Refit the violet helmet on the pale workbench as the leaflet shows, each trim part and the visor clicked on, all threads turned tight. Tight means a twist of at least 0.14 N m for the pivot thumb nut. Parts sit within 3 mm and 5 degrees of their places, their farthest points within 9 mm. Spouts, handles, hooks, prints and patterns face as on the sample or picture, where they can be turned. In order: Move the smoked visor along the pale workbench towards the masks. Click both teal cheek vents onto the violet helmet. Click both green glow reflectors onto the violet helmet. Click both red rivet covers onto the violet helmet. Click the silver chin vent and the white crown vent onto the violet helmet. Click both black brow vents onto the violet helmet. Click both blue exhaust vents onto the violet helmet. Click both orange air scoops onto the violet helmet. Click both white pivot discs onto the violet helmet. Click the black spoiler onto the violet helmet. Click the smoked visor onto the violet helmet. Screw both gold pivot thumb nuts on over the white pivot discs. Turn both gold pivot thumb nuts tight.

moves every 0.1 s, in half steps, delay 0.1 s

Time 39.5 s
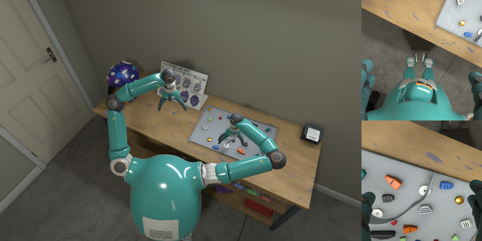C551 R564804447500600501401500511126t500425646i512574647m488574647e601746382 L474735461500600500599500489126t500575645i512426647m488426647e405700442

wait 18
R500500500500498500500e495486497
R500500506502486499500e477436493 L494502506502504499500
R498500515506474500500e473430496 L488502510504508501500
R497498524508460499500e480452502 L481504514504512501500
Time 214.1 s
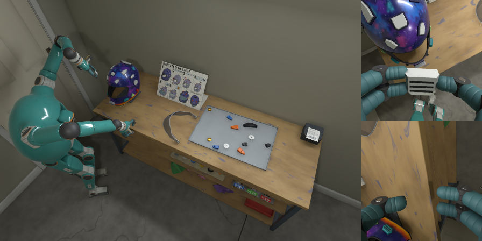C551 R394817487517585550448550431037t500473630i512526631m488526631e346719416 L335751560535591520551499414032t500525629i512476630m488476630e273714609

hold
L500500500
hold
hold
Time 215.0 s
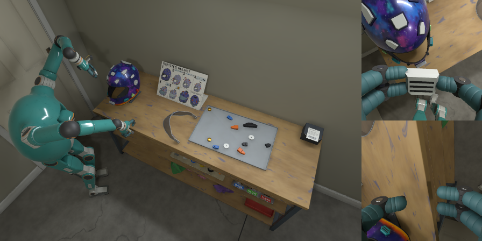C551 R394817487516586548448549430037t500473630i512526631m488526631e346719417 L334751560535592520549501413032t500525629i512476630m488476630e273714609

B506495509
B513489518
L506502498500500500500 B520483528
B526479537
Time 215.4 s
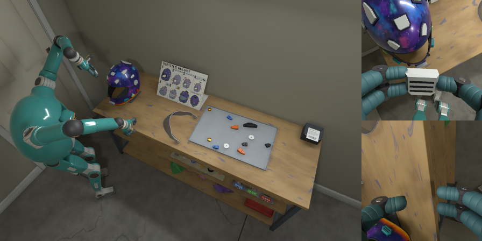C551 R396817490515586548450549429037t500473630i512526631m488526631e351719418 L335751561535591521551500414032t500525629i512476630m488476630e273714608

B531475544
B535471550
B539469555
B542468558
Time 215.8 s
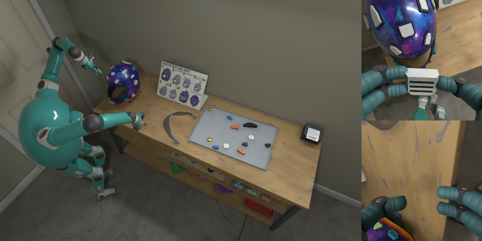C551 R412817504508586550461549422037t500473630i512526631m488526631e374719425 L341751565531591526563500423032t500525629i512476630m488476630e272714603

B543467559
B542467559
B541468558
B539470555
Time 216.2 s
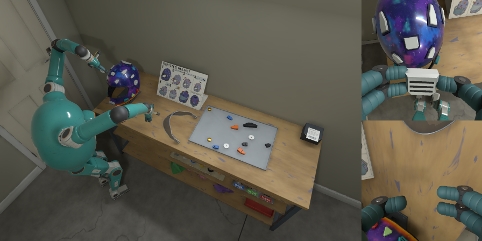C551 R429817524498586550476549416037t500473630i512526631m488526631e405719439 L347751571526591531576500435032t500525629i512476630m488476630e272714596

B535473550
B530476543
B525479536
R497498499500500500500 B519484528
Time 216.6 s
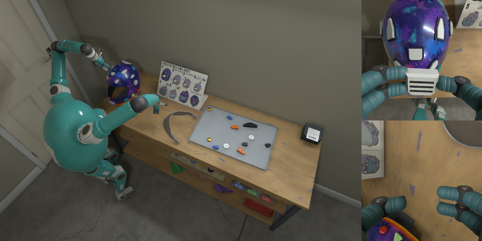C551 R438818542491586550488549413037t500473630i512526631m488526631e428719456 L351751577521591535585501447032t500525629i512476630m488476630e273714591

B513489519
B506495509
hold
hold
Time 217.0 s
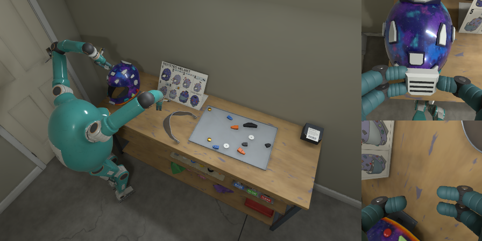C551 R441818549488586549492548413037t500473630i512526631m488526631e437719464 L352751579519592535587501451032t500525629i512476630m488476630e274714589

hold
L502500499
hold
hold
